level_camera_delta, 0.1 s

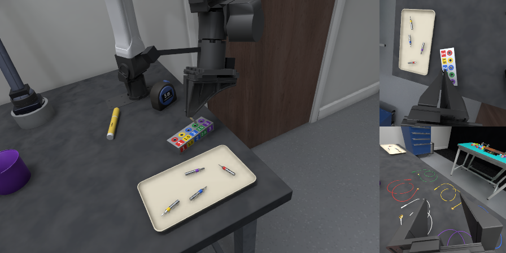R -647 254 118, 85 35 -39, -27 -35 -90, 75. L -40 294 422, -16 92 -36, -40 27 87, 5. Camera 372, -8 62 78, 99 13 0

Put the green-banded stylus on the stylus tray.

L496501487501511487498
